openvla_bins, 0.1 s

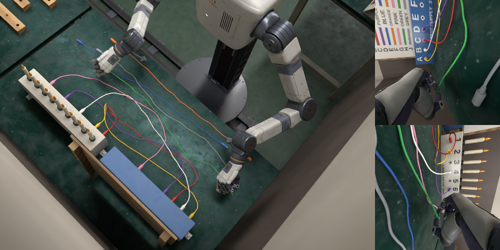R -392 -255 1610, -73 -2 69, -37 85 -37, 1, tips 17 34 106, 19 56 109, 6 43 66, -10 40 59, -21 40 53. L 171 269 1465, 28 87 41, 89 -40 23, 1, tips 17 -35 106, 18 -58 108, 7 -45 63, -11 -43 56, -22 -42 51. Base. Camera 1490, 9 -35 -93

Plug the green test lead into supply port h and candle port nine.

120 128 126 129 127 118 2 128 130 127 128 128 128 128 129 128 128 128 128 128 128 128 112 121 129 127 133 139 1 128 128 128 128 128 128 128 128 128 128 128 128 128 128 128 128 128 128
